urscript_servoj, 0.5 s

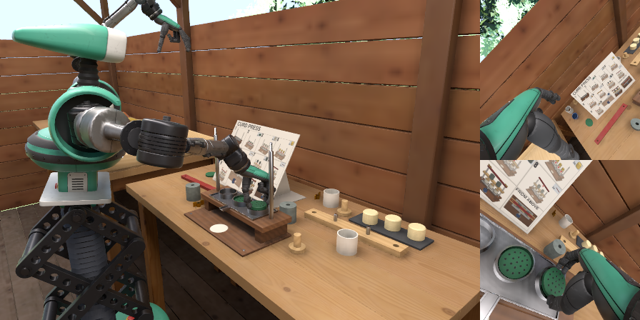R joints 99 67 -108 119 -135 56 -123, 507 -237 104, 3 -13 -99, 99 16 0, 49, tips 15 13 124, 24 78 125, 6 76 125, -10 43 56, -22 42 51. L joints 18 127 36 95 123 -90 25, 380 309 587, 0 0 -100, -100 0 0, 96, tips 15 12 123, 23 -106 124, 6 -106 125, -10 -40 69, -21 -39 63. Torso joints 236. Base. Camera 89 -1187 553, 34 90 -28, 93 -36 -3
servoj([1.7240, 1.1689, -1.8832, 2.0806, -2.3485, 0.9819, -2.1460]) # right
rq_move(124) # right
set_thumb([0.015, 0.013, 0.124]) # right
set_index([0.024, 0.078, 0.125]) # right
set_middle([0.006, 0.076, 0.125]) # right
set_ring([-0.010, 0.043, 0.056]) # right
set_little([-0.022, 0.042, 0.051]) # right
servoj([0.3112, 2.2229, 0.6219, 1.6663, 2.1474, -1.5641, 0.4424]) # left
rq_move(0) # left
set_thumb([0.015, 0.012, 0.123]) # left
set_index([0.023, -0.106, 0.124]) # left
set_middle([0.006, -0.106, 0.125]) # left
set_ring([-0.010, -0.040, 0.069]) # left
set_little([-0.021, -0.039, 0.063]) # left
set_torso([0.236])
set_base([0.000, 0.000, 0.0000])

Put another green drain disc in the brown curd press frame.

rq_move(110) # right
set_thumb([0.015, 0.010, 0.124]) # right
set_index([0.024, 0.081, 0.126]) # right
set_middle([0.006, 0.079, 0.126]) # right
set_ring([-0.010, 0.044, 0.056]) # right
set_little([-0.021, 0.042, 0.051]) # right
set_ring([-0.010, -0.040, 0.067]) # left
set_little([-0.021, -0.039, 0.060]) # left
